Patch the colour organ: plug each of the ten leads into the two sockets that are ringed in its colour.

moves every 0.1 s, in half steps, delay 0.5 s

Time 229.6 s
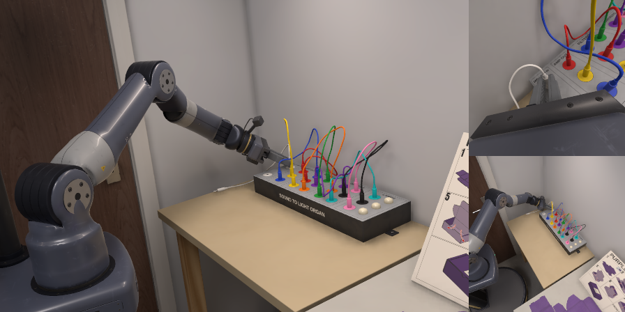C518 R529622606585553503503500400009e446542544

R498496499
hold
hold
R500496500500500500510
hold
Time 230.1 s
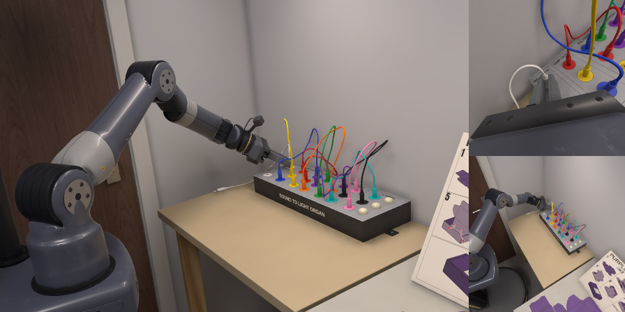C518 R529622606584554503503500400009e446542544

R500498497
hold
R488486495
R470468496
R451454496500498503500
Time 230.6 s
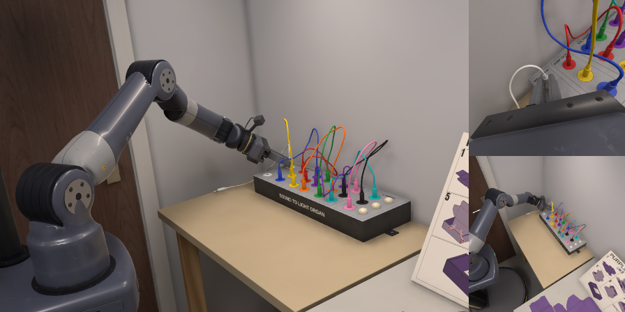C518 R529622606584554503503499400014e447541544

R443448497498496512500
R440448497497494523500
R439450496494490539500
R434456498491486549500
R430462500490486554500
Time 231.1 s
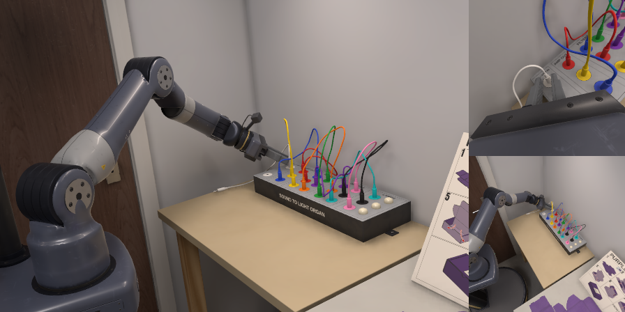C518 R526619606584554503503500400019e445538543

R425470503490484556500
R424480505491484555500
R421494505490484556500
R424512505490484556500
R431530505490484556500
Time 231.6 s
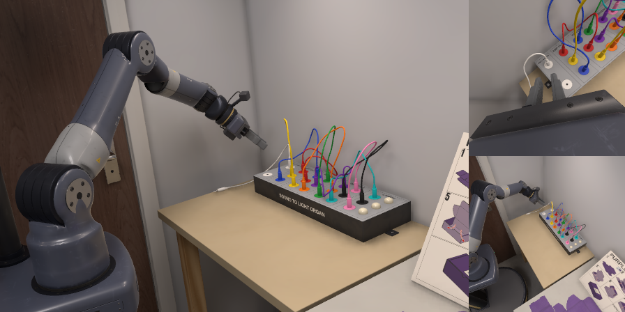C518 R509606605566575506512497401019e438522535

R441546503490484556500
R456560500490484556500
R471570497490484556500
R484576497491486552500
R493574496493490541500
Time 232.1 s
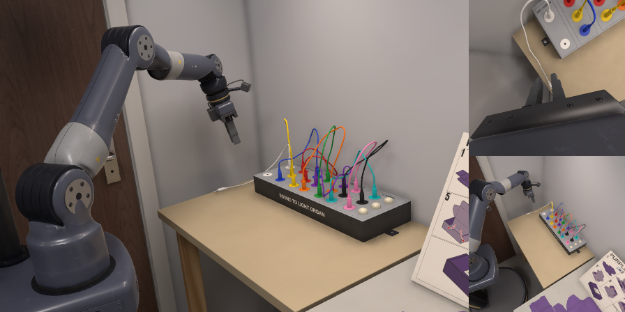C518 R488602607519598504528498404019e440521533

R495568496495494525500
R497558495498496512500
R498538496
hold
hold
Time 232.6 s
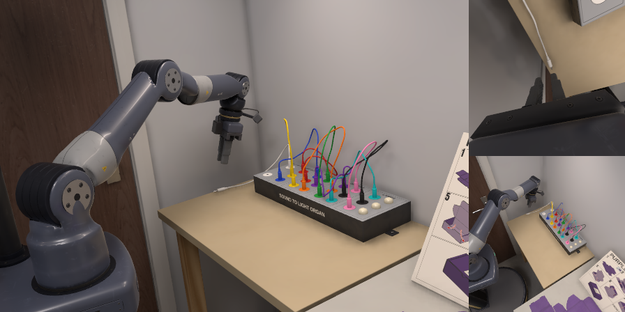C518 R478619608468595494541507409019e452545542

hold
R500498497
hold
hold
R495506491500500500497
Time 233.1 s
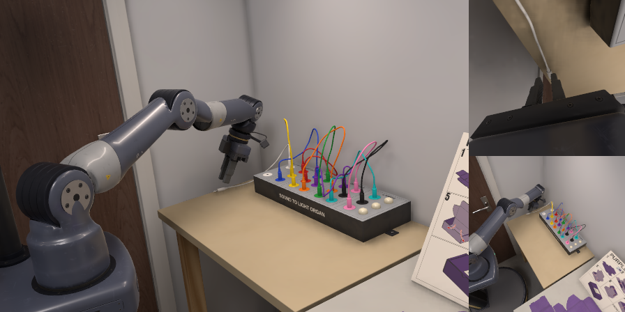C518 R477632608458590490543510410019e456560545

R491514485500500500497
R490518487
R491520492
R494516495
R497512497
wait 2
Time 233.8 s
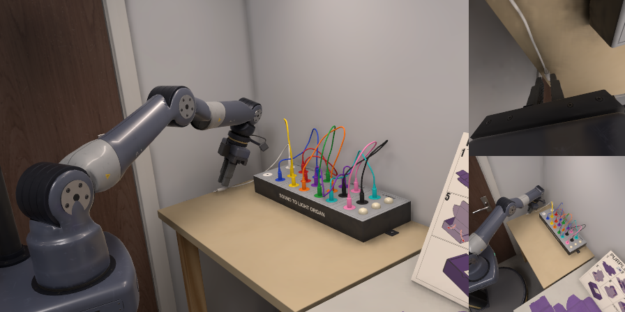C518 R476634606458590490543510410016e456558545

R500500497500500500484
hold
hold
hold
hold
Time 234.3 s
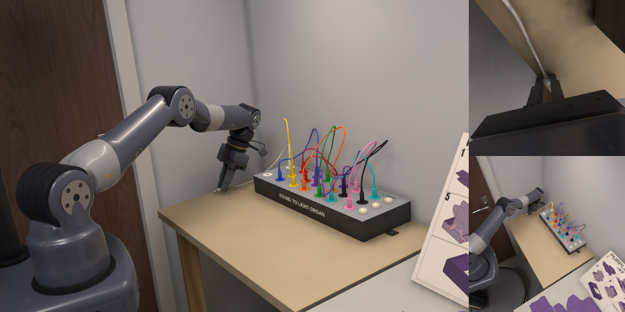C518 R475637606458590490543510410016e456558545

hold
R503476497501500498500
R509452495502502494500
R518440491504504483500
R522442489504508470500
R527446489504514457500
R533448488506516448500
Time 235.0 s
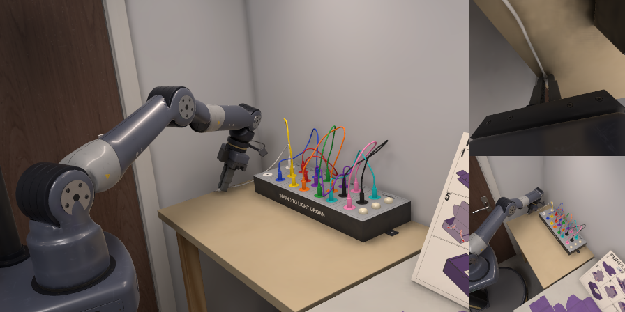C518 R475638606458590490543510410009e456558545

R534448487509516445500
R537448486507516444500
R538450485507518444500
R541454485509518445500
R541454485509516445500
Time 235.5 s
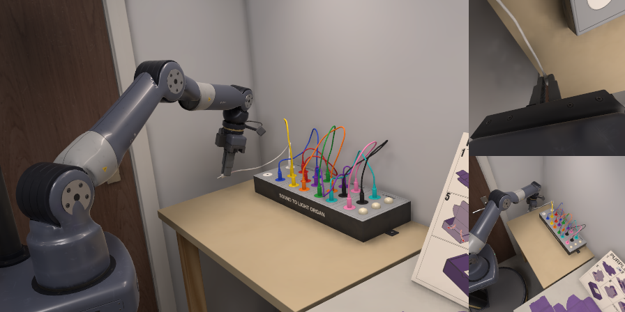C518 R480624604477597495538504408009e451539540

R542456483506516445500
R545456483507518444500
R548458482507518444500
R549462481507518444500
R551472479506518445500
